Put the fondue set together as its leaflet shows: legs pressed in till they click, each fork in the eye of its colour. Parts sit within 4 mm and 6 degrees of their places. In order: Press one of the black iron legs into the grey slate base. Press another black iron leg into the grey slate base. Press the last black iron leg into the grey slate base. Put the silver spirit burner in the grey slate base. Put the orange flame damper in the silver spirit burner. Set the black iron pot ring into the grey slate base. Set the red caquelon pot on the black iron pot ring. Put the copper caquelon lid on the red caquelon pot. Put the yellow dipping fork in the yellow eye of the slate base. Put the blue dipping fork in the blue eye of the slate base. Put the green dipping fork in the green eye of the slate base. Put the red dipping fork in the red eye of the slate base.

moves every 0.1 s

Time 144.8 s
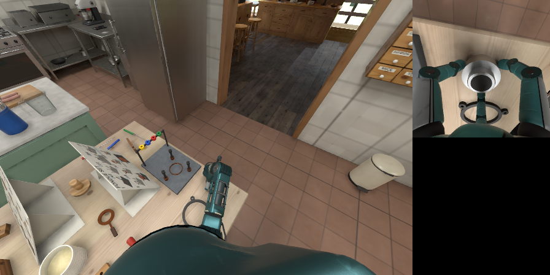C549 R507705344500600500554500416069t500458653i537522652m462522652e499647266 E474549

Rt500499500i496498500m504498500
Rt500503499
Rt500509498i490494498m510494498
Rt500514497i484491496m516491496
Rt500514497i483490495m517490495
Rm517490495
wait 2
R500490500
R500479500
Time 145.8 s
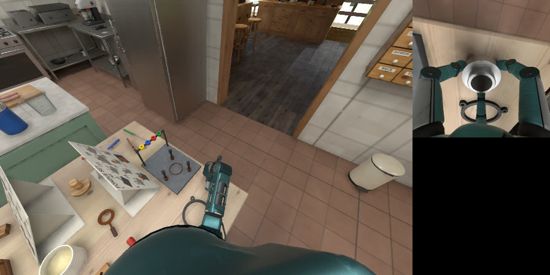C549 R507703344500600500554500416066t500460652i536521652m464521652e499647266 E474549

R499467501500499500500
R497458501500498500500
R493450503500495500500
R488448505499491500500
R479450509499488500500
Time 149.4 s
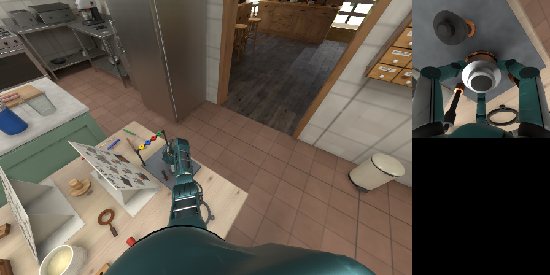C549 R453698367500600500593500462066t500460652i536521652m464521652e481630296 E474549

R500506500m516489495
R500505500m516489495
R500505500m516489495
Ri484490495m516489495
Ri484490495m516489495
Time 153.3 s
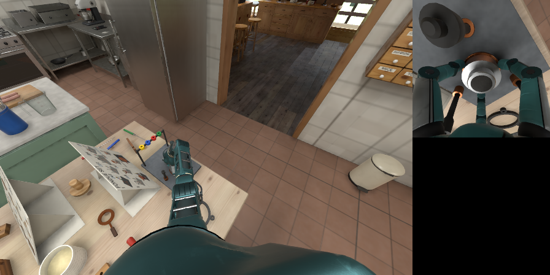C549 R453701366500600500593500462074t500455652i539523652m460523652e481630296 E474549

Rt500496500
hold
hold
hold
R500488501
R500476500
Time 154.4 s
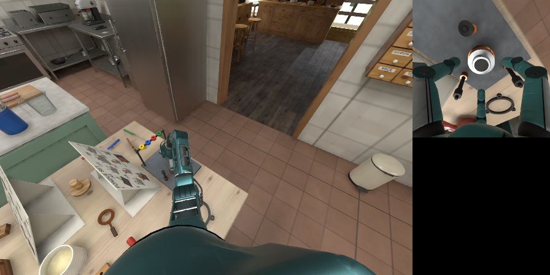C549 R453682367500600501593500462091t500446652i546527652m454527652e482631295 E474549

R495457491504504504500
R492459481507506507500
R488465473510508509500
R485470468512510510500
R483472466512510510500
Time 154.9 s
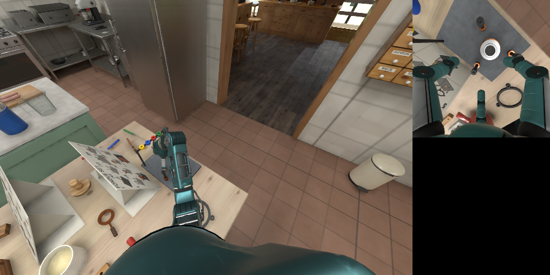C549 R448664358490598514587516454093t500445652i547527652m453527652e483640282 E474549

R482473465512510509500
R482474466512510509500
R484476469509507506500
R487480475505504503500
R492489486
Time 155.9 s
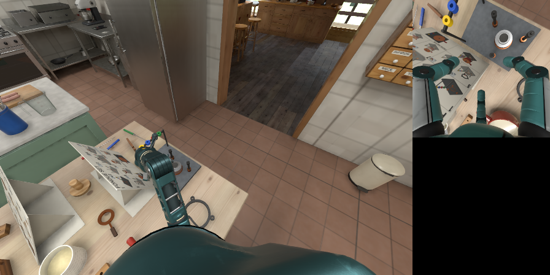C549 R438648340481591536575538446093t500445652i547527652m453527652e482647265 E474549

B496500472
B494500455
R502499500 B494500449
R502499500 B495500455
B496500471
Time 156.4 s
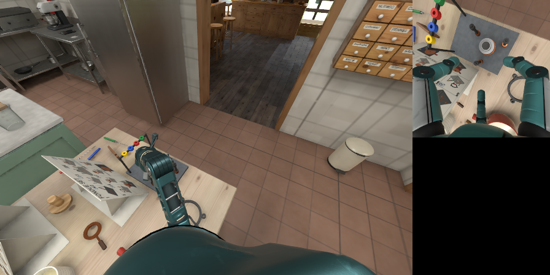C549 R438648340480591536575538446093t500445652i547527652m453527652e481647265 E474549

B495500485
B485500483
R499500499 B472501468
R502498496501500501500 B463501455
B465501457
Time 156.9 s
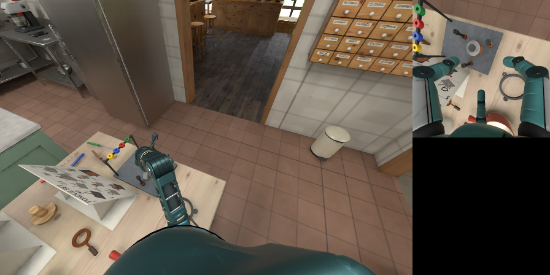C549 R439649339481591536575537446093t500445652i547527652m453527652e483647263 E474549

R503498497 B476501471
B490500491
R493505506 B499500515
B502500536
R497501501 B501500553
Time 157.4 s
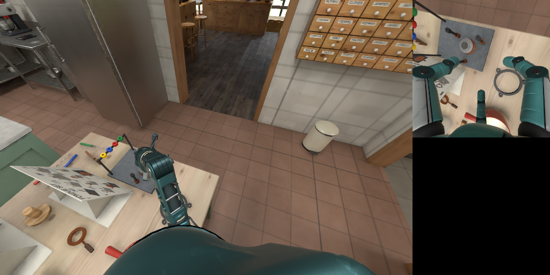C549 R438648339480591537575538446093t500445652i547527652m453527652e482647264 E474549

B500500563
B499500567
R500499498 B499500564
B500500557
B501500544
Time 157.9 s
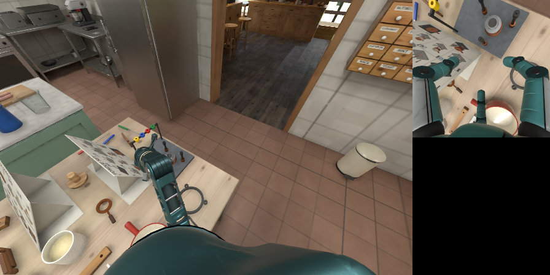C549 R438648340480591537575539446093t500445652i547527652m453527652e481647265 E474549

B500500527
R502500500 B503500510
R503499499 B514500501
B529500499
B542500500
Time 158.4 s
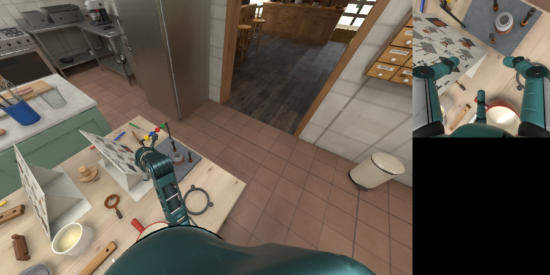C548 R438647341480590538575539447093t500445652i547527652m453527652e481647267 E474549

B546500500
B542500501
B528500501
hold
hold
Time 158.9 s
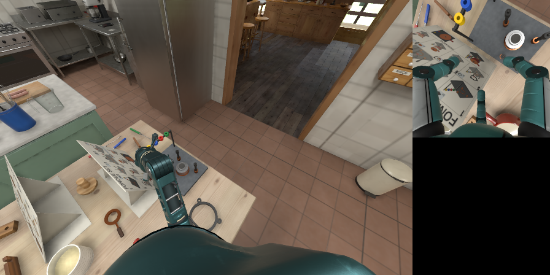C549 R439649339480591536575538446093t500445652i547527652m453527652e483647262 E474549

hold
hold
hold
hold
hold
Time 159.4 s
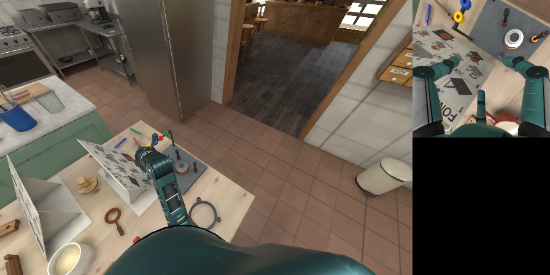C549 R438648339480591537575538446093t500445652i547527652m453527652e483647263 E474549

hold
R498488497502499498500
R493479499504497495500
R489480502506495491500
R489487503507493488500
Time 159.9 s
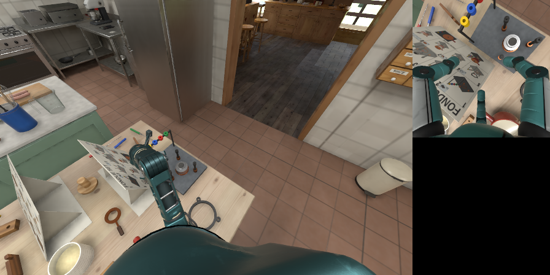C549 R436643340483590540578537450093t500445652i547527652m453527652e478645269 E474549

R491491504509491486500
R493492505510491486500
R494493506510491486500
R494494508510490486500
R494494509509490486500
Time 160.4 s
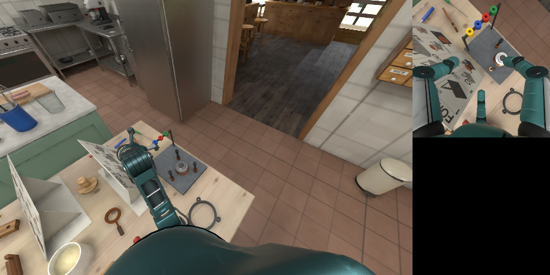C549 R432638343499584555594520471093t500445652i547527652m453527652e473643271 E474549

R494494510509490486500
R494493509509490486500
R494493508510490486500
R493492508510490486500
R493492509509489486500
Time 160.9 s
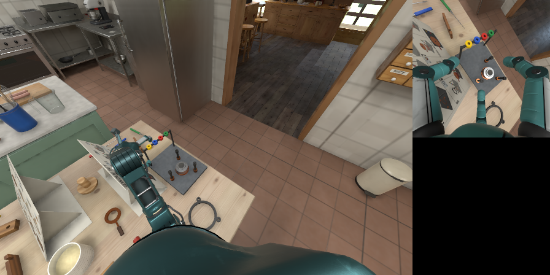C549 R429634348509572569599497490093t500445652i547527652m453527652e468641272 E474549

R492492509509489486500
R491492508509489487500
R490491508509489487500
R489490507509489487500
R488491506509489486500
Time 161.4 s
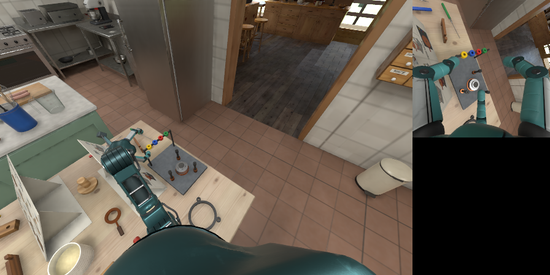C549 R424629353509557582596473508093t500445652i547527652m453527652e465640274 E474549

R488491505508488486500
R486491505508488487500
R485491505508488487500
R485492504509488487500
R484492503509488487500
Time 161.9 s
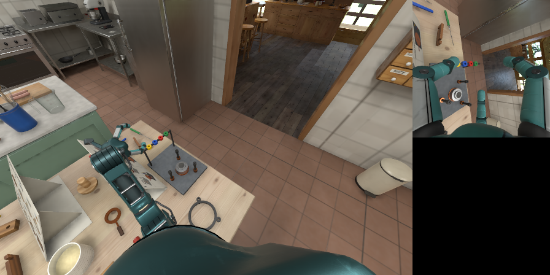C549 R417624356503542591583448522093t500445652i547527652m453527652e461638274 E474549

R483492502508488487500
R483492501508488487500
R482493500508488487500
R481493499508487487500
R481494499507487487500
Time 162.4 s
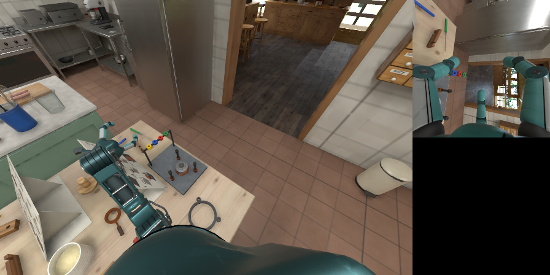C549 R407619357490529595561426528093t500445652i547527652m453527652e457636274 E474549

R480495498507487487500
R480496497508487487500
R480497496508487487500
R480497495507487488500
R479498494507487488500
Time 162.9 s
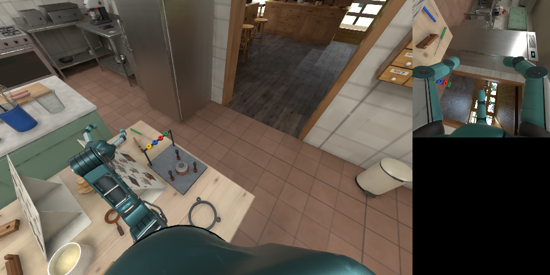C549 R396617355473520594535411529093t500445652i547527652m453527652e454634274 E474549

R479499494507487487500
R479500493507487487500
R479500492507487487500
R480501491507487488500
R480502490506486488500
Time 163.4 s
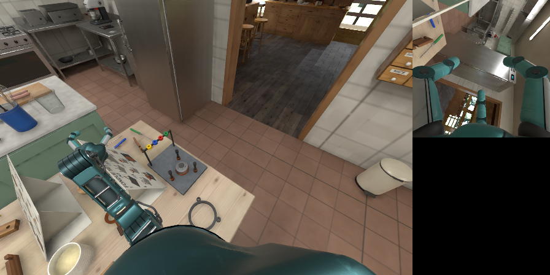C549 R384617351456517588506403522093t500445652i547527652m453527652e451633273 E474549

R480503489506486487500
R481504489506486487500
R482505489506486488500
R482506488506486488500
R484506488506487488500
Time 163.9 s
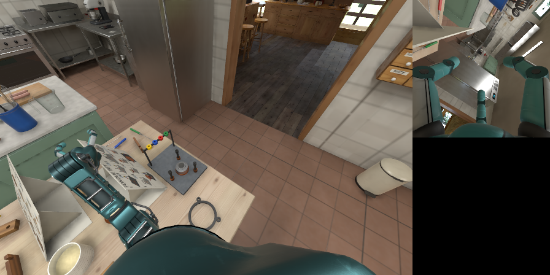C549 R374620345438520576480402509093t500445652i547527652m453527652e448631273 E474549

R490504492504492492500
hold
hold
hold
hold
R494504495502494495500
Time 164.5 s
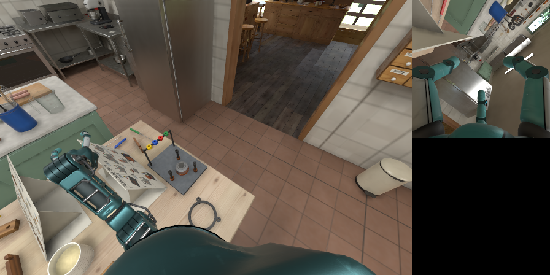C549 R371621343434522572472404504093t500445652i547527652m453527652e447631272 E474549

R487507489505489490500
R484509485506486488500
R485510485506486488500
R487511485506486487500
R488512485506486487500
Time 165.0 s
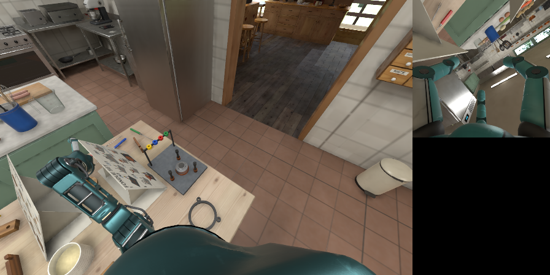C549 R363626336424530558454412486093t500445652i547527652m453527652e445630271 E474549

R489512485505486488500
R490513485505486488500
R492513485505485487500
R492514484505485487500
R494514484505486488500
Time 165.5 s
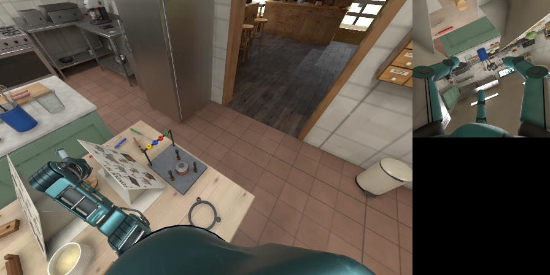C549 R358633327420544541442427464093t500445652i547527652m453527652e443629269 E474549

R495514485505486488500
R496515485505486487500
R497515485505486487500
R499516485505486487500
R500516486504485488500
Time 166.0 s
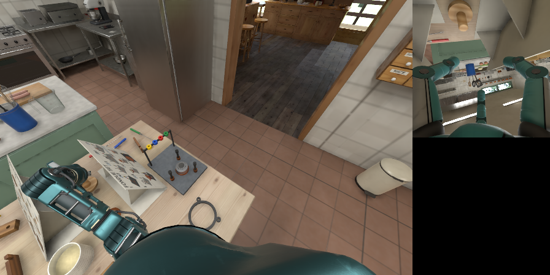C549 R356641319423559525439445443093t500445652i547527652m453527652e441629268 E474549

R501516486504485488500
R503516487504486487500
R504515487505486487500
R504515488505486487500
R506516488504486487500
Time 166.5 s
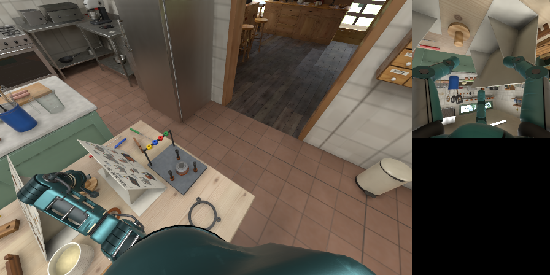C549 R358650311434575511446464424093t500445652i547527652m453527652e440629266 E474549

R507515488504485488500
R508515489504485487500
R509515491504486487500
R509514491504486487500
R510515491504486487500
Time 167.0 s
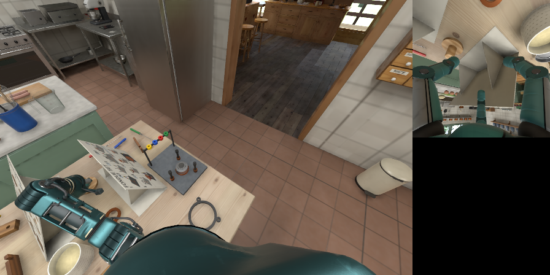C549 R363659305452588501463481409093t500445652i547527652m453527652e440629264 E474549

R511514492504486487500
R512515493503486487500
R512515494503486487500
R513515495504486487500
R513516495504486488500
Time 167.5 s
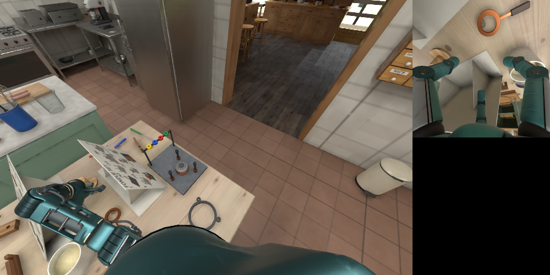C549 R370667302475597497484493401093t500445652i547527652m453527652e440630262 E474549

R513517495503486488500
R513519496503487487500
R513522498503487487500
R511528499503489490500
R508533499502493493500
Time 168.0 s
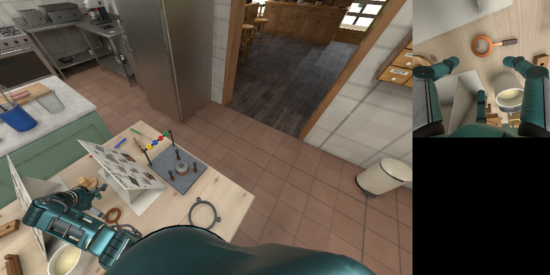C549 R377678300497600499508499400093t500445652i547527652m453527652e441631260 E474549

R505529499501496497500
R501521499
R500513500
R500507500
R500503500
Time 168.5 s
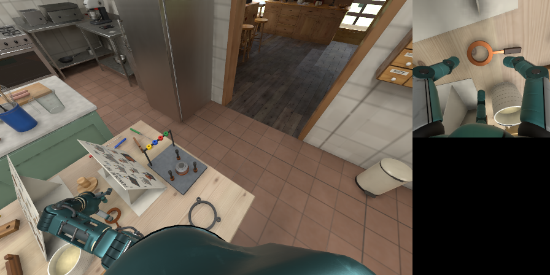C549 R378689300500600500511500401093t500445652i547527652m453527652e442632259 E474549

hold
hold
hold
R504515505500501499500
R508530510
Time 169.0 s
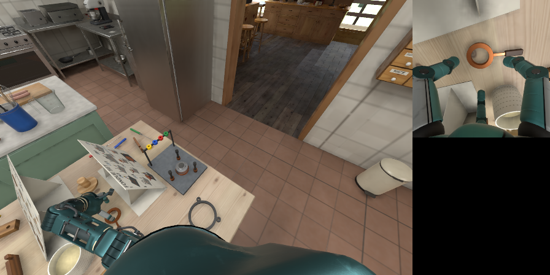C549 R378691300500600500511500401093t500445652i547527652m452527652e442632260 E474549

R507536509
R503532505
R501527502
R500521500
R500512499
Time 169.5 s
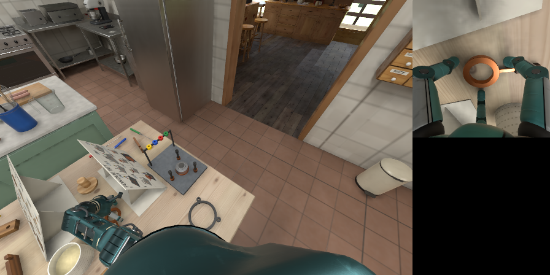C549 R381708303501600500510500401093t500445652i547527652m453527652e441630262 E474549

hold
hold
Rt500503500i497498500m503498500
Rt500505500i495497500m505497500
Rt500505500
Rt500505500i495497500m505497500
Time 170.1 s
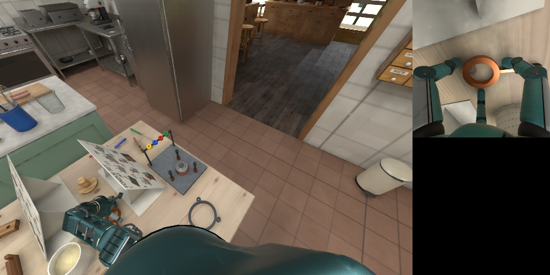C549 R380708303500600500510500401085t500449652i544526652m455526652e440630262 E474549

Rt500505500i496497500m505497500
Rt500505500i496498500
Rt500505500i496498500m504498500
Rt500505500i496498500m504498500
Rt500505500i496498500
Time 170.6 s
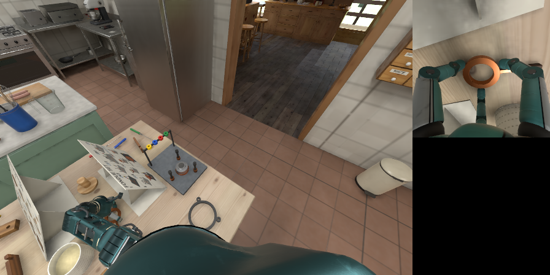C549 R380708303500600500510500401073t500458652i540523652m460523652e440630262 E474549

Rt500505500i496498500m504498500
Rt500505500i496498500m504498501
Rt500505500i496498500m504498501
Rt500499500i501500500m504498500
Rt500503499i496498499
Rt500508498i490494498m509495498
Rt500513497i485491497m514492497
hold
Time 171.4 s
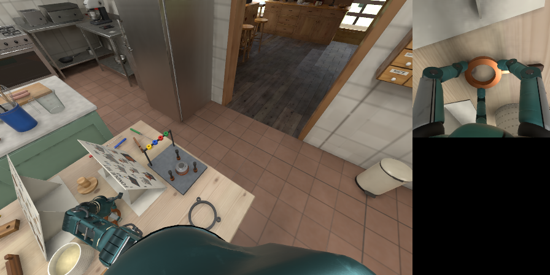C549 R380708303500600500510500401064t500463652i537521652m464521652e440630262 E474549

Rm514492497
Ri485491496
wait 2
R501491501
R499480501
R490468503
R481461504499499499500
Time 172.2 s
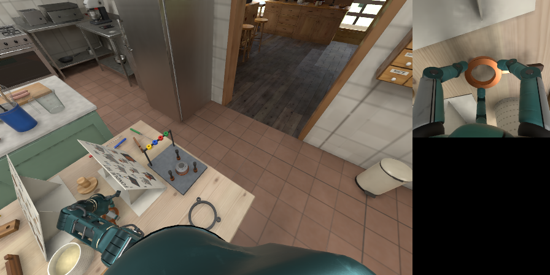C549 R379701303500600500510500401064t500463652i537521652m464521652e441631261 E474549

R477458504496496498500
R479459504494494497500
R483461505493493497500
R486462505494493498500
R488458508496498501500
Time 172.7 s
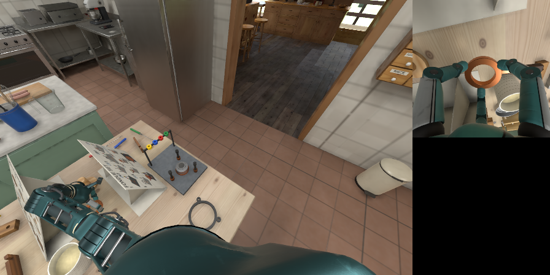C549 R369680305505599491520490403064t500463652i537521652m464521652e431619267 E474549

R489453510499503505500
R491453511502508507500
R493457510503511508500
R494460507502512508500
R494465503501513508500
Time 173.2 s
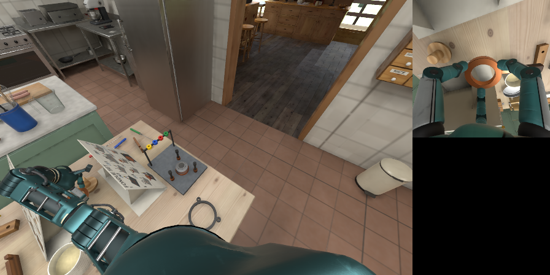C549 R364657310491599494507494400064t500463652i537521652m464521652e428615270 E474549

R492470499501514508500
R490475495500515507500
R488478494500515506500
R487480494499515507500
R487481494499515507500
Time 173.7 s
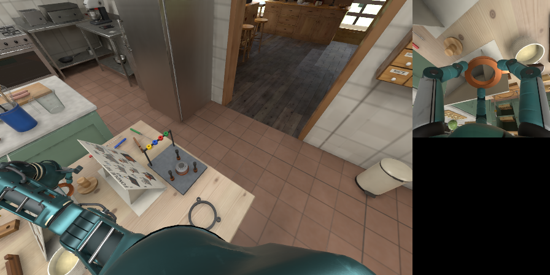C549 R358643309477597499481494402064t500463652i537521652m464521652e425610269 E474549

R488482495498515508500
R488483496498515508500
R489484497498515508500
R489484499498515508500
R490486501498515509500
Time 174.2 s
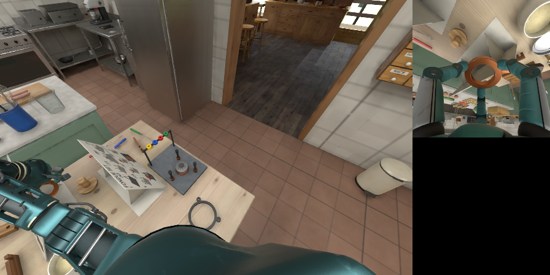C549 R351634307463593504456487411064t500463652i537521652m464521652e421605268 E474549

R492490506497514509500i486491496m514493497
R493493511495513510500i486491496m514494497
R495497516494512511500i486491496m514494497
R496500518494512511500i486491496m514494497
R498501520494512511500i486491496m514494496
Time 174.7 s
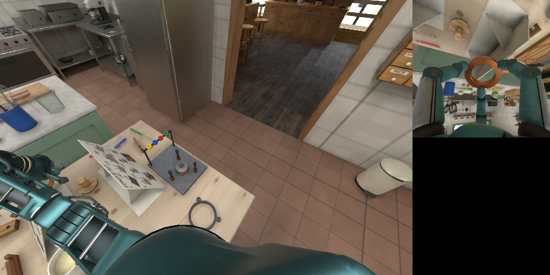C549 R347631313448585508440470426064t500463652i537521652m464521652e422604271 E474549

R498500521494512511500i486491496m514494496
R499500521494512511500i486491496m514494497
R500500519494511511500i486491496m514494497
R501500512496507507500i486491496m514494497
Ri486491496m514494497
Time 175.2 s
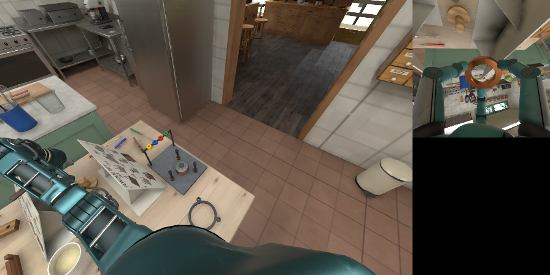C549 R346631323435575511434452442064t500463652i537521652m464521652e426605277 E474549

R500499500i486491496m514494497
Ri486490496m514494497
R500500501500501501500i486490496m514494497
R501500509497505504500i486490496m514494497
R503499518495510508500i486490496m514494497
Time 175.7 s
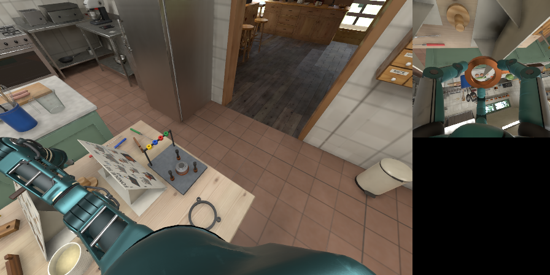C549 R346631324434574512433450445064t500463652i537521652m464521652e426605278 E474549

R503499522493512510500i486490496m514494497
R504499522493512511500i486490496m514494497
R505499522493513511500i486490496m514494497
R506499522493513510500i486490496m514494497
R506498522493513510500i486490496m514494497
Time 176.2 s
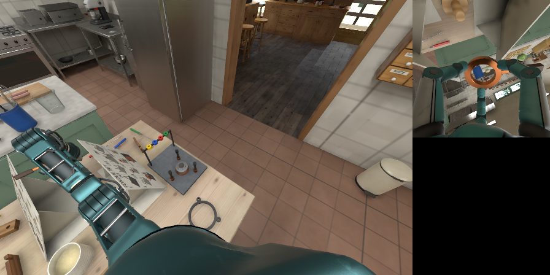C549 R348631336425562521435432468064t500463652i537521652m464521652e431607284 E474549

R507498522493512510500i486490496m514494497
R508499522492513510500i486490496m514494497
R509498522492513509500i486490496m514494497
R510498522492513509500i486490496m514494497
R510498521492513509500i486490496m514494497
